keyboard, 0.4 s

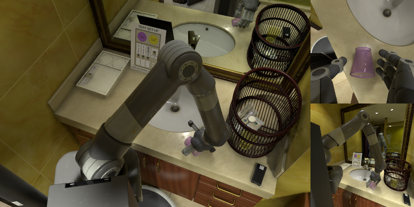R 133 1135 549, -23 93 29, 78 0 62, 89, tips 0 -57 176, 30 55 178, 0 55 178, -30 55 178. Base. Camera 1184, -4 82 57, 100 5 0

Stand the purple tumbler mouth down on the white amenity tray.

> a6 f1 w6 k12 l11 x5 thumb 0 4 0 index 0 -2 0 middle 0 -3 0 ring 0 -2 0
